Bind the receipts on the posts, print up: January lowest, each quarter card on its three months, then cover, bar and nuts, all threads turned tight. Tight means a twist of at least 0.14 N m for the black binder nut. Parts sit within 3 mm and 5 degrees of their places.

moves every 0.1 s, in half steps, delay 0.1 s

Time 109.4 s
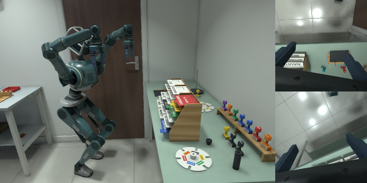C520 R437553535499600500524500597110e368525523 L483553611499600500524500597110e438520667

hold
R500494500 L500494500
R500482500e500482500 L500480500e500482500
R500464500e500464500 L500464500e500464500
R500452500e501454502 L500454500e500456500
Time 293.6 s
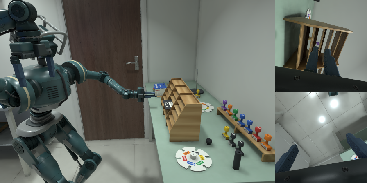C520 R417538397499600500532500595110e347510391 L529620566600504499505400500014e422592618

L504496394e535562446
L504498394501500497500e537558440
L505498396500500496500e536556434
L505498396500502496500
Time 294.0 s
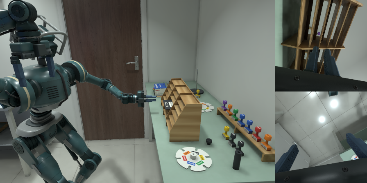C520 R417538397499600500532500595110e347510391 L529619543600503498503400500014e429606606

L505496401
L504498408
L503498431499500498500
L501500454
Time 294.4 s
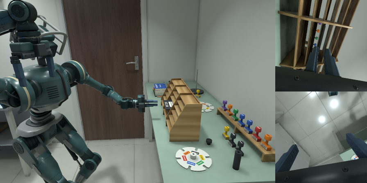C520 R417538397499600500532500595110e347510391 L530619523600501497501400500014e435616590

L501500479
hold
hold
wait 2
L516500501
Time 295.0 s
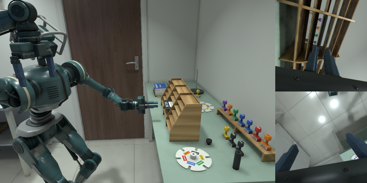C520 R417538397499600500532500595110e347510391 L530619519600500497500400500014e437619585

L533500499
L546498498500502500500
L551498498
L546500498
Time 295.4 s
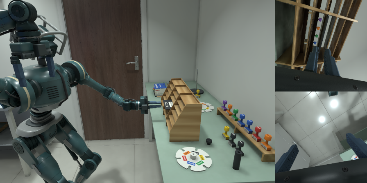C520 R417538397499600500532500595110e347510391 L536619518600500497500400500014e439618582

L536500499500500500500
L521500501
hold
hold
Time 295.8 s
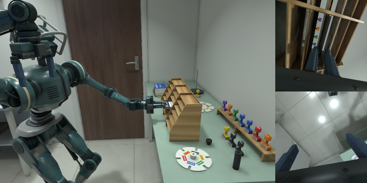C520 R417538397499600500532500595110e347510391 L544619518600500497500400500014e442617578

L498498501500500500486
hold
L500500500
hold
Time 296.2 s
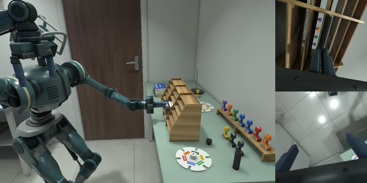C520 R417538397499600500532500595110e347510391 L544619518600500497500400500003e442617578

hold
hold
L487498500e498496510
L466496500
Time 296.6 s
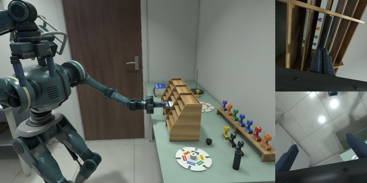C520 R417538397499600500532500595110e347510391 L543619518600500497500400500002e442617578

L437494501
L415494501
L401494504
L400494511
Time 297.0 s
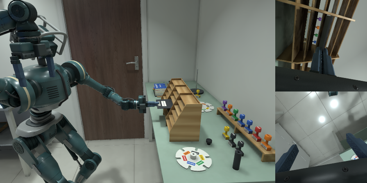C520 R417538397499600500532500595110e347510391 L526617519600500496500400500002e435618587

L419492531e466490552
L446490553e471472562
L477488577501500502500e472452573
L502486596501498502500e473436577
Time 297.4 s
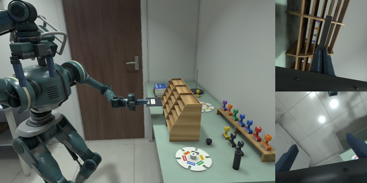C520 R417538397499600500532500595110e347510391 L513616527600501496501400500002e430616596

L514486605501498502500
L517486606499498503500
L519486605
L519488605501500502500
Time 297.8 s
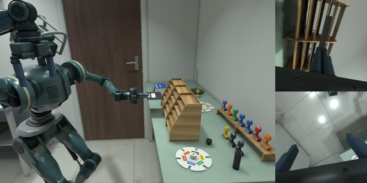C520 R417538397499600500532500595110e347510391 L517613550600503498503400500002e424600612

L519490605502500504500
L518490604500498504500
L518494604
L519496605501498502500
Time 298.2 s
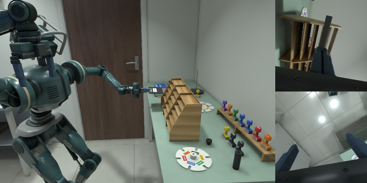C520 R417538397499600500532500595110e347510391 L521611572600505498505400500002e419580622

L517500606
L517502606499498503500
L519504605
L519506605500498504500
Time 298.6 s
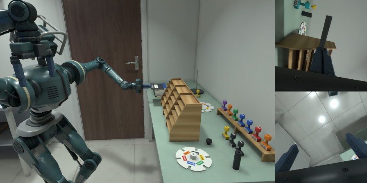C520 R417538397499600500532500595110e347510391 L526611595600507499506400500002e417564624

L517508606
L517510606499498503500
L517512606499498503500
L519514605499500503500
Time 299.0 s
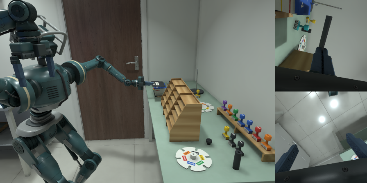C520 R417538397499600500532500595110e347510391 L530613618600509500509400499002e417561624

L519514605499500503500
L517512602499498503500
L517512593
L518514578501498502500
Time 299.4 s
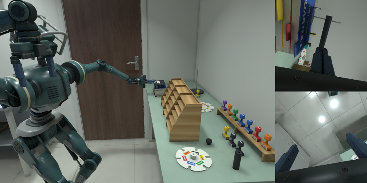C520 R417538397499600500532500595110e347510391 L535615640599511500511401499002e417569624

L520518548499498503500
L520516521
L513510504
hold
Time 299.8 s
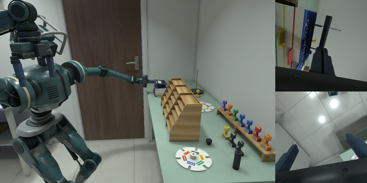C520 R417538397499600500532500595110e347510391 L539619649599512500512401500002e421581621

L500500500
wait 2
L498500501
L496502500
L497506499
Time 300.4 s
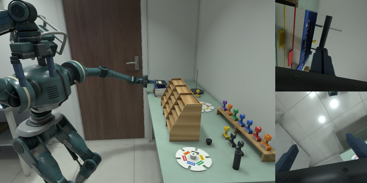C520 R417538397499600500532500595110e347510391 L539619649599512500512401500002e421582621

L500508500
L500510500
L500510500
hold
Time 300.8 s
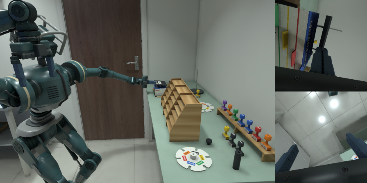C520 R417538397499600500532500595110e347510391 L539620649599512500512401500002e422583620

hold
hold
L500506500
L500512500500500500512
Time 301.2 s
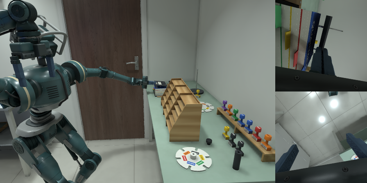C520 R417538397499600500532500595110e347510391 L539621649599512500512401500002e422584620

L500510500
hold
hold
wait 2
L487500500
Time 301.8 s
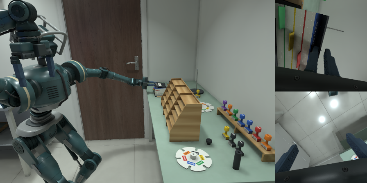C520 R417538397499600500532500595110e347510391 L539623649599512500512401500014e422585620

L470498500
L450492499
L437490496500502500500
L444494497
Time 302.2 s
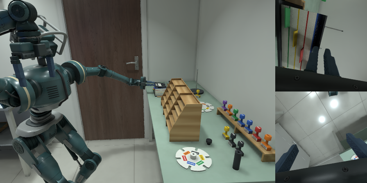C520 R417538397499600500532500595110e347510391 L533622649599512501512401500014e418578623

L462496500
L482498500
hold
hold
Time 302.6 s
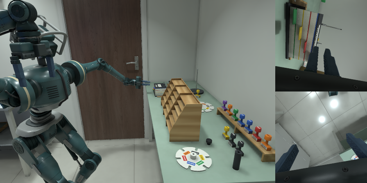C520 R417538397499600500532500595110e347510391 L524621649599512500512401500014e417566624

L500500500
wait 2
L499500503498498501500
L500498509496494505500
L501498515492490511500
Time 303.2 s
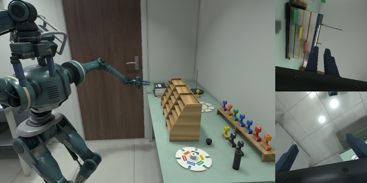C520 R417538397499600500532500595110e347510391 L524621649599513501513401501014e417566624

L502496521486484516500e500476500
L501496524480480522500
L496498522473474525500
L490500516468472530500
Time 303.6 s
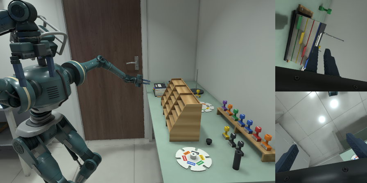C520 R417538397499600500532500595110e347510391 L524620654596527511525404515014e417561624

L483502507466470534500e509440486
L477504494463466537500e512432480
L467508476460466544500
L458510459459466546500
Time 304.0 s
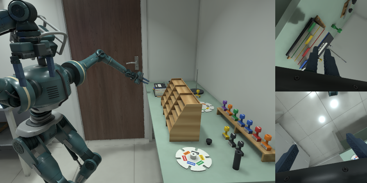C520 R417538397499600500532500595110e347510391 L520621654581555522541421546014e418548621

L450510443459466546500e516434467
L443510426460468548500
L436504416462468549500
L431500410467472549500
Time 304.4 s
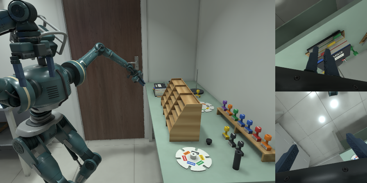C520 R417538397499600500532500595110e347510391 L508623641550585518547456576014e421534614

L430496408472476546500e516454460
L433494413475478542500e516460462
L440492423479482538500
L449490436484486533500
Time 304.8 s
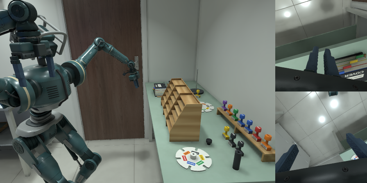C520 R417538397499600500532500595110e347510391 L493622622517598507541487590014e424524606

L461492450489490526500
L474492468492494515500
L487498484495496507500
hold
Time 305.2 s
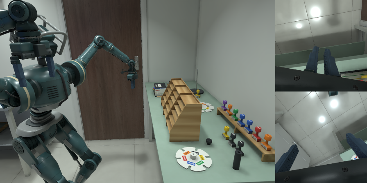C520 R417538397499600500532500595110e346510391 L485620613501600500536500593014e425520602

hold
hold
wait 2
B501502500
B502505500
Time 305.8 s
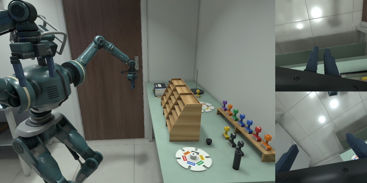C520 R417538397499600500532500595110e346510391 L485620613500600500535500594014e426520602

L501500502 B503509500
B503511500
B504514500
B505516500
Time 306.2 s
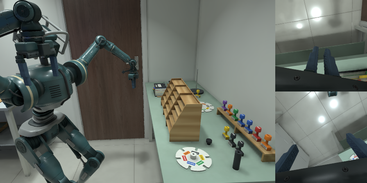C520 R419538400499600500532500595110e349510394 L488620616500600500535500594014e428520605

B507518499
B507521499
B508523500
B508525500
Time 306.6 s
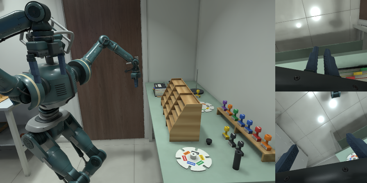C520 R425538408499600500532500595110e355510402 L494620624500600500536500593014e434520613

B509527500
B510530499
B511532499
B511533499
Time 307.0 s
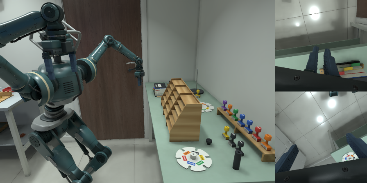C520 R432538417499600500532500595110e361510410 L501620633500600500536500593014e440520621

B511534500
B512536500
B513537499
B513538499
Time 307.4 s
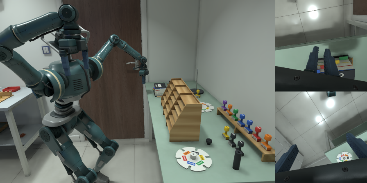C520 R441538430499600500532500595110e370510422 L511620646500600500536500593014e450520633

B513539499
B513539500
B513540500
B513540499
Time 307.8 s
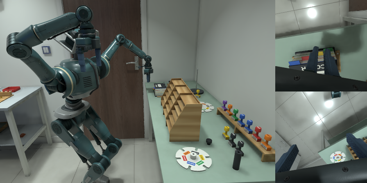C520 R454538446499600500533500595110e383510440 L524620661500600500536500593014e464520650

B513540499
B513540499
B514540500
B514539500
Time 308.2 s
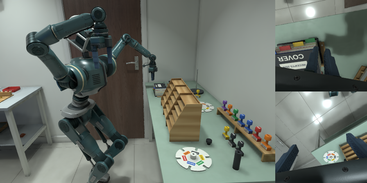C520 R463538458499600500533500594110e391510451 L534620674500600500536500593014e472520661

B513539499
B512538499
B512537499
B512535500
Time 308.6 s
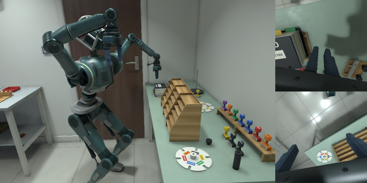C520 R474538472499600500533500594110e402510465 L545620687500600499536500593014e483520675

B511534500
B511532500
B510531499
B510529499
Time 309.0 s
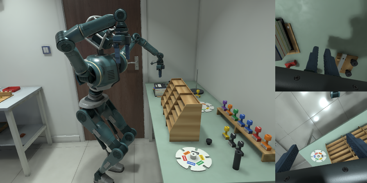C520 R484538485499600500533500594110e414510480 L555620701500600499536500593014e495520690

B509527499
B508524500
B507522500
B507520500
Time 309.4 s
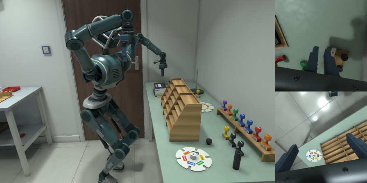C520 R490538493499600500533500594110e419510487 L562620708500600499537500593014e501520697

B506518500
B505515500
B504513499
B503510499
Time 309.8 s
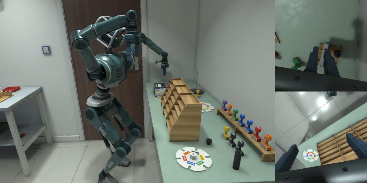C520 R495538499499600500533500594110e424510494 L566620714500600499537500593014e506520704

B503507500
B502504500
hold
hold
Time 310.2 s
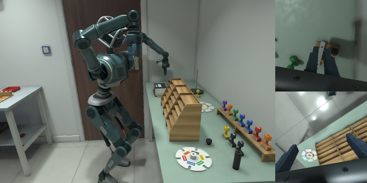C520 R497538501499600500533500594110e426510496 L569620716500600499537500593014e508520706

hold
hold
hold
R500504500 L500504500
R500518500e500518500 L500518500e500518500
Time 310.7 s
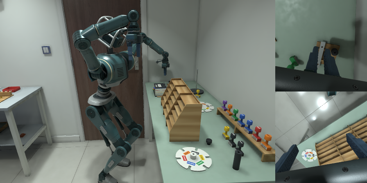C520 R497538501499600500533500594110e426510496 L568620716500600500537500593014e508520706

R500534500e500534500 L500534500e500534500
R500538500e501542502 L500540500e497542499
R500530500e501534502 L500530500e497532499
R500516500e501518502 L500516500e500518500
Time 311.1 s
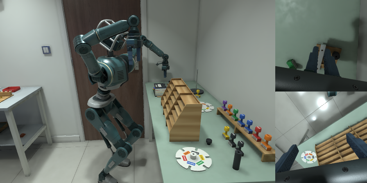C520 R497546501499600500533500594110e426518497 L568628716500600500537500593014e508528706

hold
hold
hold
hold
L514506497500500500514
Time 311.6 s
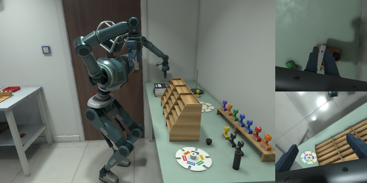C520 R497546501499600500533500594110e426518497 L568628716500600500537500593014e508528706

L534512491
L561522487
L577528483
L565524486
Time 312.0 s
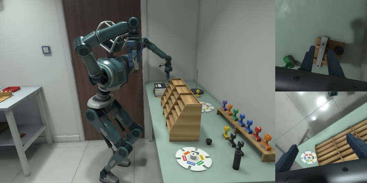C520 R496546501499600500533500594110e426518497 L578631714500600500537500593028e514532705

L545516490
L521506493
L508502498
hold
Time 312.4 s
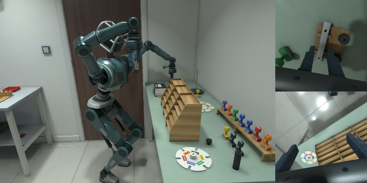C520 R497546501499600500533500594110e426518497 L586634712500600500537501593028e523539702

hold
L501508502500498500500
L499518503500496500500
L499528503500496500500
L499534503
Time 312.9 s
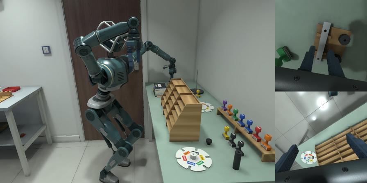C520 R497546501499600500533500594110e426518497 L586637712500600500535500594028e524541702

L501532502
L500524500
L500512500
hold
